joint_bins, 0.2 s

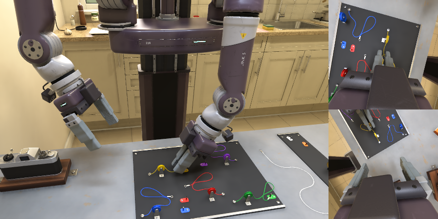R joints 26 36 28 107 -110 -30 16, 392 -234 141, 17 44 -88, 94 -34 1, 94. L joints -19 62 25 84 -83 -28 17, 420 -46 23, 2 -50 -87, -100 -4 0, 11. Torso joints 814. Base. Camera 825 -155 454, -85 14 -52, 16 99 1

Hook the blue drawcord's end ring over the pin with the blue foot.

128 128 128 128 128 128 128 255 128 126 127 130 125 128 130 29 128 128 128 128
